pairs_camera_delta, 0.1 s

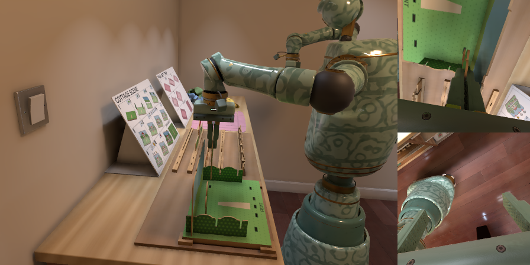R 477 -259 1523, -3 95 32, 39 -29 88, 110. L 40 32 828, -3 95 32, -99 -6 9, 2. Base. Camera 461, 3 -95 -32

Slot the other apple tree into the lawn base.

R: position x=+0 y=+0 z=+0 | L: position x=-1 y=+9 z=+3 rotation rx=+0.1 ry=-0.1 rz=+0.2 grip=-2 | base forward=+0 left=+0 turn_left=+0.0
